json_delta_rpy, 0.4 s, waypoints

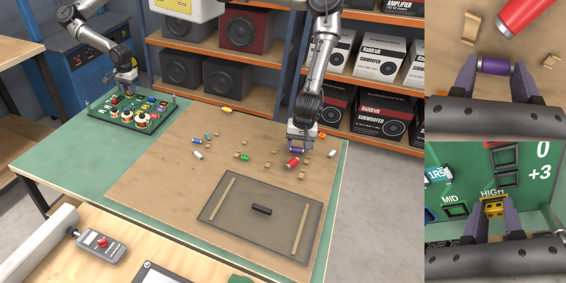R 329 -83 41, 0 0 -100, 21 -98 0, 25. L 226 689 39, 0 1 -100, 40 -92 0, 49. Base. Camera 1029 918 744, -60 -46 -66, -60 80 0

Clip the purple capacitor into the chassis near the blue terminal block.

{"right": {"position": {"x": 0.1, "y": -0.1, "z": 2.0}, "rotation": {"roll": -0.1, "pitch": 0.2, "yaw": -0.1}, "grip": 0.43}, "left": {"position": {"x": 0.0, "y": 0.3, "z": -0.7}, "rotation": {"roll": 0.2, "pitch": 0.1, "yaw": 0.0}, "grip": 0.41}, "base": {"forward": -0.1, "left": 0.4, "turn_left": 0.0}}
